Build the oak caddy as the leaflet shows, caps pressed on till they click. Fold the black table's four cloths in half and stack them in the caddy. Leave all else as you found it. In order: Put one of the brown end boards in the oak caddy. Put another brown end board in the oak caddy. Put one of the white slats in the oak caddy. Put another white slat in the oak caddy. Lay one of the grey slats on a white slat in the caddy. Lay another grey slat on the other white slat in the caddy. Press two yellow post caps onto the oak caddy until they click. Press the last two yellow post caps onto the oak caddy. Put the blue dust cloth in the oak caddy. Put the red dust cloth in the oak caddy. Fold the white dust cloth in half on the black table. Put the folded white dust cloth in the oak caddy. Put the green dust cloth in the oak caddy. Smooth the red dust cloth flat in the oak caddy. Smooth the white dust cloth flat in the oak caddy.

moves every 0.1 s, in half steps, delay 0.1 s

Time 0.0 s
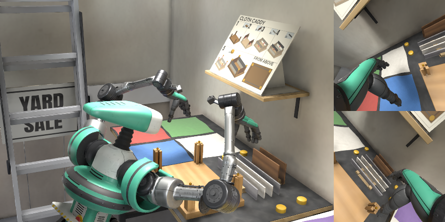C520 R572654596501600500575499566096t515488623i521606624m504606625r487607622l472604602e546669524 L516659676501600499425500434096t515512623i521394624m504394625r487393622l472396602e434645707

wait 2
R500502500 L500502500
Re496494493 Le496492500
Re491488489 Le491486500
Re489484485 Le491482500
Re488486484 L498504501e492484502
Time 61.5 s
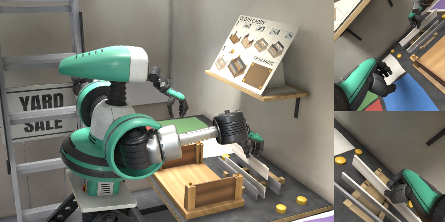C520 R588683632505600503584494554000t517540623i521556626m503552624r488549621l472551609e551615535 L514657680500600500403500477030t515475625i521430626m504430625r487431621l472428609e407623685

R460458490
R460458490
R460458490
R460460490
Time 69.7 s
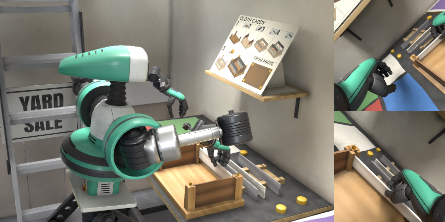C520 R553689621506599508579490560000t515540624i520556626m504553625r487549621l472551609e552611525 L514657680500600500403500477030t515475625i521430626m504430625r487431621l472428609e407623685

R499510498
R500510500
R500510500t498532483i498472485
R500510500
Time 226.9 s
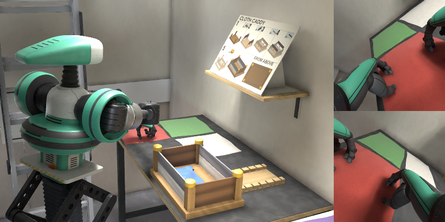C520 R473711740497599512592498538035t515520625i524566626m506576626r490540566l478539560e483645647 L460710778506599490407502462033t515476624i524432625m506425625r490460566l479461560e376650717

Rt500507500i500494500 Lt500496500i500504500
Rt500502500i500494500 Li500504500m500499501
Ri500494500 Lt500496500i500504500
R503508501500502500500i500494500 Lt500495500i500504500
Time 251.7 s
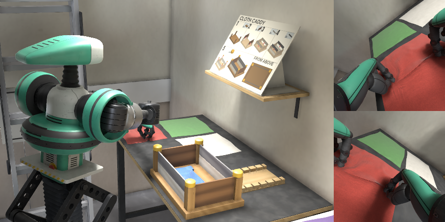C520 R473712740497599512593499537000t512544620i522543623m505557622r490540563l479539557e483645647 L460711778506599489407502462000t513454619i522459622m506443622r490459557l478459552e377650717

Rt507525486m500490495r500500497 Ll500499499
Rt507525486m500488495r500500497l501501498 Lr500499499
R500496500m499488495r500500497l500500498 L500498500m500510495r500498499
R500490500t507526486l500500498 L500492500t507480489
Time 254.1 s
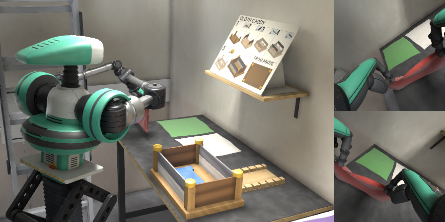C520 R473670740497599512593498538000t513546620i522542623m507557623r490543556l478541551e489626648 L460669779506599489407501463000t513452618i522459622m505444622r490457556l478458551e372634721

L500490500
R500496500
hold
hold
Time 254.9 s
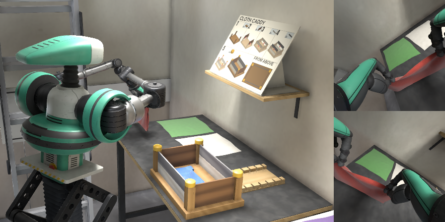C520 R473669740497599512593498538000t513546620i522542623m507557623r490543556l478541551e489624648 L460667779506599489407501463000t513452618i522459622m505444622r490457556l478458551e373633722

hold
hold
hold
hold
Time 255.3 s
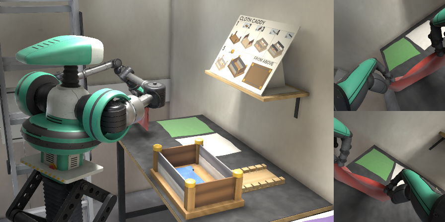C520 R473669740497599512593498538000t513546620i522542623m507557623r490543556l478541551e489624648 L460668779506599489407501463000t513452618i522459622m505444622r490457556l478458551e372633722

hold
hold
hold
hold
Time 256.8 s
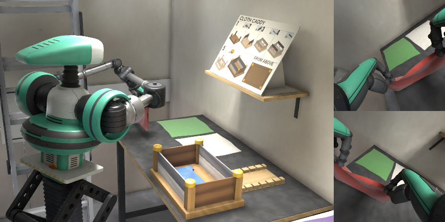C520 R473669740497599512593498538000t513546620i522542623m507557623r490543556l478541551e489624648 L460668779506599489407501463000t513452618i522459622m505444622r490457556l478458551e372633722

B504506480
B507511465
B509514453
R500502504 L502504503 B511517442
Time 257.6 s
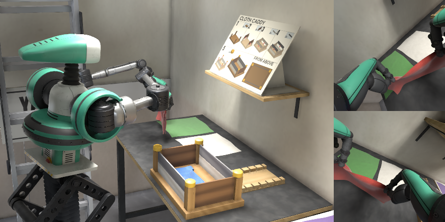C520 R500669731500599512599498513000t513546620i522542623m507557623r490543556l478541551e493624637 L498668771503599488401502487000t512452618i522459622m505444622r490457556l478458551e399633738

B513519433
B512517439
B510515449
B508512461
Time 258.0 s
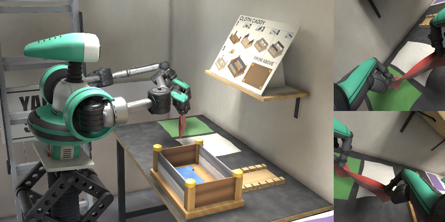C520 R521669718502599512600498493000t513546620i522542623m507557623r490543556l478541551e494624628 L526668758500599488400501507000t513452618i522459622m505444622r490457556l478458551e423633745

B505507475
B502503489
hold
hold
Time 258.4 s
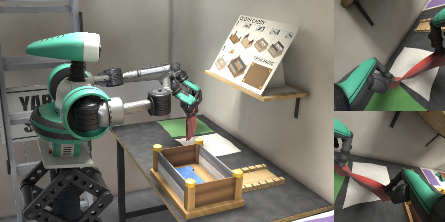C520 R528669712503599512599499485000t513546620i522542623m507557623r490543556l478541551e494624624 L537668751499599488401501516000t512452618i522459622m505444622r490457556l478458551e433633747

L497498499
hold
hold
hold
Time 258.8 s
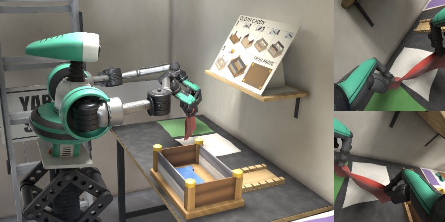C520 R528669712503599512599498485000t513546620i522542623m507557623r490543556l478541551e494624624 L537668751500599488401501516000t512452618i522459622m505444622r490457556l478458551e432633747

hold
hold
hold
hold
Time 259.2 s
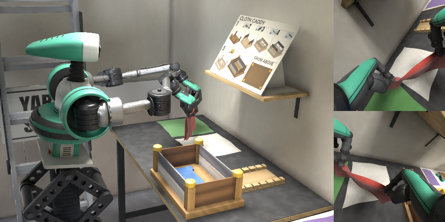C520 R528669712503599512599498485000t513546620i522542623m507557623r490543556l478541551e494624624 L537668751500599488401501516000t512452618i522459622m505444622r490457556l478458551e432633747

hold
hold
hold
hold
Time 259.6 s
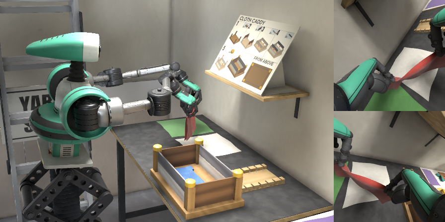C520 R528669712503599512599498485000t513546620i522542623m507557623r490543556l478541551e494624624 L537668751500599488401501516000t512452618i522459622m505444622r490457556l478458551e432633747

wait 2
R499498498 L499498498
R498494492500498500500 L496494493500498500500
R496486484 L490486487500496500500
R492478473500494500500 L484478475500496500500
R489470465500492500500 L477470467500494500500
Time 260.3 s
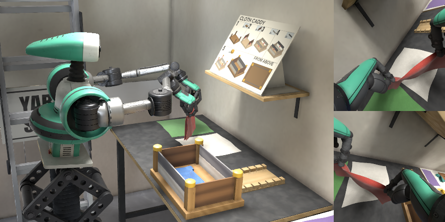C520 R528667710503599512599498486000t513546620i522542623m507557623r490543556l478541551e495624622 L536667750500599488401501514000t512452618i522459622m505444622r490457556l478458551e431633749

R486466459501492502500 L475464459500492500500
R485462456499492503500 L474462457500490500500
R485462453499490503500 L471462457499490503500
R486462455499490503500 L471460457499490503500
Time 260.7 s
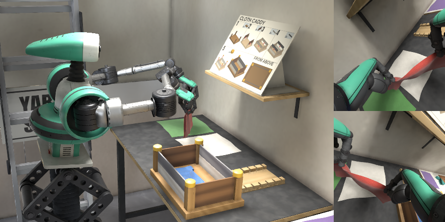C520 R525660702502599512600499492000t513546620i522542623m507557623r490543556l478541551e500621612 L531659742501599488400502508000t513452618i522459622m505444622r490457556l478458551e425631753

R488462454498490501500 L473460456500490500500
R488460454500490500500 L473462456500490500500
R487464452501490502500 L472462454498492501500
R489468451499490503500 L474464450498492501500e493480504
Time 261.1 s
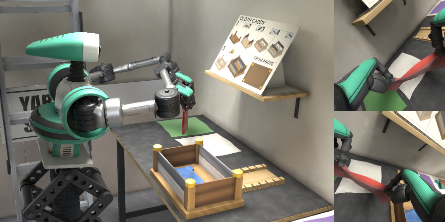C520 R522652692501599512600499500000t513546620i522542623m507557623r490543556l478541551e503618601 L525651732501599488400501500000t513451618i522459622m505445622r490457556l478458551e421629755

R491472448498490501500 L477472446499490503500
R494478444498490501500 L479478443501490502500
R497484442501492502500 L483486441500492500500
R500490438501492502500 L486490439500492500500
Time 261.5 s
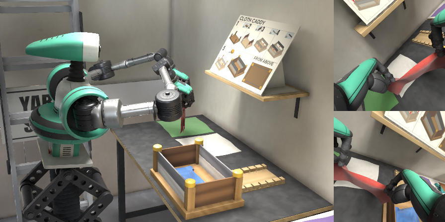C520 R520646680500599512600499507000t513546620i522542623m507557623r490543556l478541551e504616589 L519645721501599488400500493000t513451618i522459622m505445622r490457556l478458551e420625755

R500496438498490501500 L487494436500492500500
R503498439498490501500 L489496435500492500500
R503498439500492500500 L490498437498492501500
R503496439500492500500 L490498437498492501500
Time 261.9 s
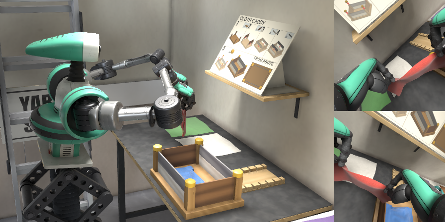C520 R520645667498599512599500514000t513546620i522542623m507557623r490543556l478541551e503617574 L517644707502599488401501487000t513451618i522459622m505445622r490457556l478458551e424624753

R503498439498492501500 L490496437500492500500e527484483
R503498439498492501500 L487496436501490502500
R503498439501490502500 L487496436500490500500
R503498439501490502500 L490498437500492500500
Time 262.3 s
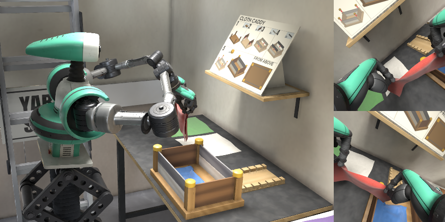C520 R521644653498599512598499520000t513546620i522542623m507557623r490543556l478541551e499619559 L514643693502599488402500480000t513451618i522459622m505445622r490457556l478458551e429622750

R503498439500492500500 L490498437500492500500
R503496439500492500500 L492498436500492500500
R504498438498492501500 L493498435500494500500
R507500439498494501500 L496498436500494500500
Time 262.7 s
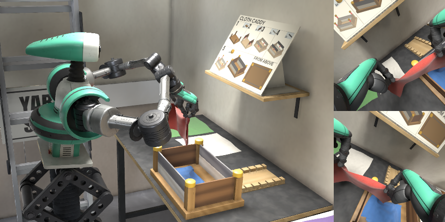C520 R522644640497599512596500526000t513546620i522542623m507557623r490543556l478541551e491621545 L512643679503599488404500473000t513451618i522459622m505445622r490457556l478458551e437620744

R508500441500494500500 L500500438500494500500e535484460
R510500440500494500500 L502502437500494500500e534482458
R512500439500496500500 L504500438500496500500
R514502439501496502500 L506502437500496500500
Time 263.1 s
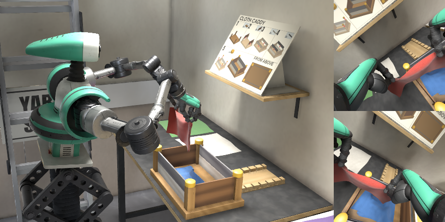C520 R524644626497599512595500531000t513546620i522542623m507557623r490543556l478541551e481622534 L512643665504599489405500469000t513451618i522459622m505445622r490457556l478458551e445617735

R514500439500496500500 L509500438500496500500
R514500439500496500500 L507502439500496500500
R512502440500496500500 L506500437499496498500
R512502440500496500500 L507500439499496498500
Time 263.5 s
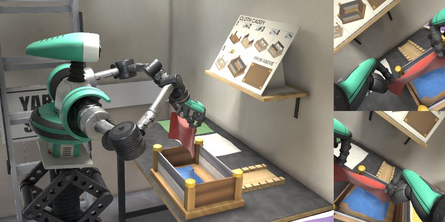C520 R527644613496599512594500534000t513546620i522542623m507557623r490543556l478541551e471623525 L514644651504599489406500466000t513451618i522459622m505445622r490457556l478458551e452615724

R514502439500496500500 L507502439500496500500
R514502439500496500500 L507504439500496500500e520490441
R512506440500496500500 L506506437499496498500e514482444
R507512443500496500500 L503510439499496498500e507468448
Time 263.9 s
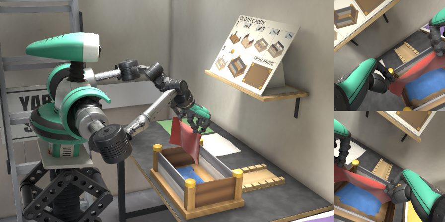C520 R530645600496599512593500537000t513546620i522542623m507557623r490543556l478541551e461623520 L516644638504599489407500463000t513451618i522459622m505445622r490457556l478458551e457614711

R499526453 L495526450e502462458
R491538464500498500500 L487538464500498500500e497468474
R486544478 L485542481e499488487
R488536491 L486536492e502502495
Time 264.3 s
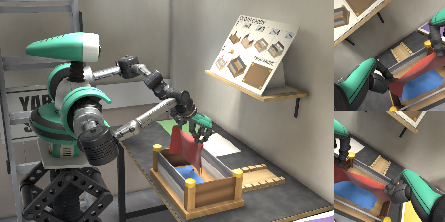C520 R531651589495599512592500539000t513546620i522542623m507557623r490543556l478541551e451623517 L515650626504599489408500461000t513451618i522459622m505445622r490457556l478458551e458607702

R489528497 L489528497e503510501
R493516499 L492516498e503512501
Le501506502
R499500498 L497500499
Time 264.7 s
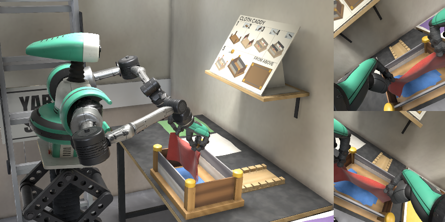C520 R528657588495599512592500539000t513546620i522542623m507557623r490543556l478541551e446623515 L513656625504599489408500461000t513451618i522459622m505445622r490457556l478458551e459609701

hold
hold
hold
hold
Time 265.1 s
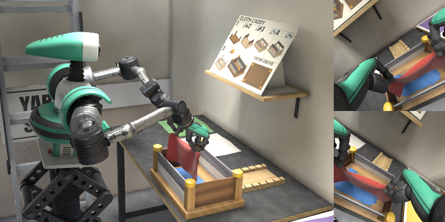C520 R528657588495599512592500539000t513546620i522542623m507557623r490543556l478541551e446622515 L512657625504599489408500461000t513451618i522459622m505445622r490457556l478458551e459608702

hold
L501498502
hold
hold
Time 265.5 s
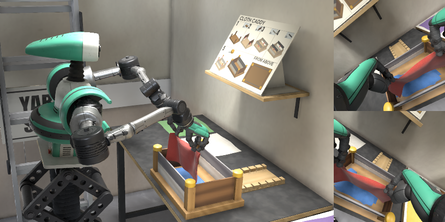C520 R528657588495599512592500539000t513546620i522542623m507557623r490543556l478541551e446622515 L512656625504599489408500461000t513451618i522459622m505445622r490457556l478458551e459608702

hold
hold
hold
hold
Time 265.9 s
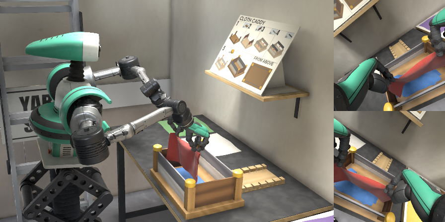C520 R528657588495599512592500539000t513546620i522542623m507557623r490543556l478541551e446622515 L513656625504599489408500461000t513451618i522459622m505445622r490457556l478458551e459608702

hold
hold
R498502501 L497502499
R496506500 L497506499
R494512497 L495512498
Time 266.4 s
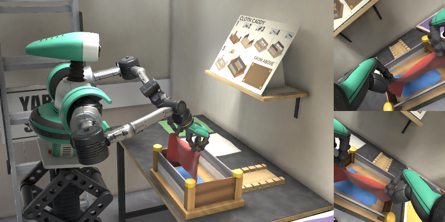C520 R528658588495599512592500539000t513546620i522542623m507557623r490543556l478541551e446622515 L512657625504599489408500461000t513451618i522459622m505445622r490457556l478458551e459608702

R491516496 L492516498
R491520496 L489520497
R489520497e487508498 L488522495
R489522497e487508498 L488522495
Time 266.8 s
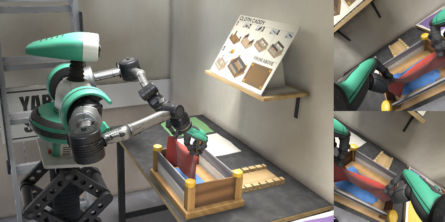C520 R526661587495599512592500539000t513546620i522542623m507557623r490543556l478541551e444622515 L511661625504599489408500461000t513451618i522459622m505445622r490457556l478458551e459610702

R489520497e488500500 L489520497
R488520495 L488520495
R488520495 L486522496
R488520495 L485520494
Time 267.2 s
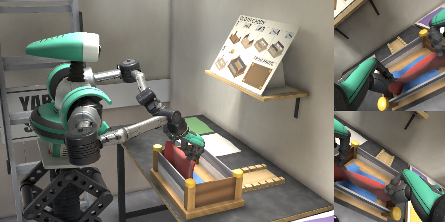C520 R524666586495599512592500539000t513546620i522542623m507557623r490543556l478541551e441622514 L508665623505599489408500461000t513451618i522459622m505445622r490457556l478458551e459612701

R486520496 L487520493e503520498
R487520493 L487520493e504528500
R487520493 L486520496e504528503
R489522497 L489520497e502516499
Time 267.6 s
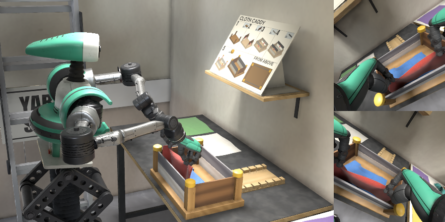C520 R521671585495599512592500539000t513546620i522542623m507557623r490543556l478541551e437622514 L505670622505599489408500461000t513451618i522459622m505445622r490457556l478458551e460616701

R495520498498500501500 L494520497e501510497
R503518501 L503520501500502500500e501516502
R512518505498498501500 L513520507499502503500e501526506
R518516508499498503500 L519516510e501526506
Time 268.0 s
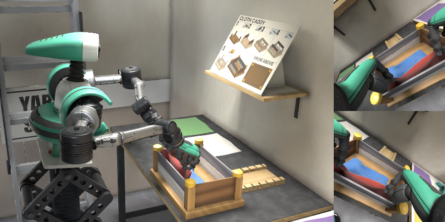C520 R521675585495599511592501539000t513546620i522542623m507557623r490543556l478541551e436621514 L505675622504599489408499461000t513451618i522459622m505445622r490457556l478458551e460620701

R521514509499500503500 L518512508498500501500e500524504
R518514508 L518514508498500501500
R518514508498500501500 L518514508499500503500
R518514508 L518514508
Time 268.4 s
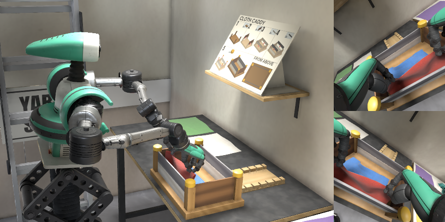C520 R525679587493599510592502540000t513546620i522542623m507557623r490543556l478541551e442622515 L509678624503599488408498462000t513451618i522459622m505445622r490457556l478458551e461625702

R518514508499500503500 L517514506498500501500e499522503
R518514508 L516516507498500501500e498530505
R517516506498500501500 L517516509499500503500e499526503
R517516506498500501500 L517516509
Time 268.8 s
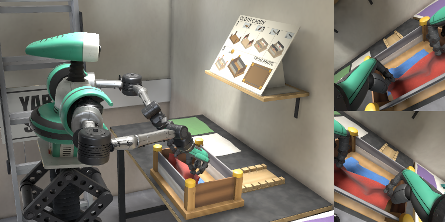C520 R529682588491599510592504540000t513546620i522542623m507557623r490543556l478541551e449623516 L513681625501599487408496462000t513451618i522459622m505445622r490457556l478458551e460629703

R517516506 L516514507498500501500
R516514507499500503500 L517516506
R516516507 L517516506498500501500
R517516509 L516516507499500503500
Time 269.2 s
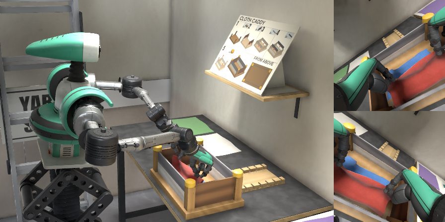C520 R533686590489599509592506540000t513546620i522542623m507557623r490543556l478541551e454624517 L517685627500599486408494462000t513451618i522459622m505445622r490457556l478458551e460632703

R517516506498500501500 L517516509
R517516506 L516516507
R517516506 L516516507
R516516507500500500500 L516516507
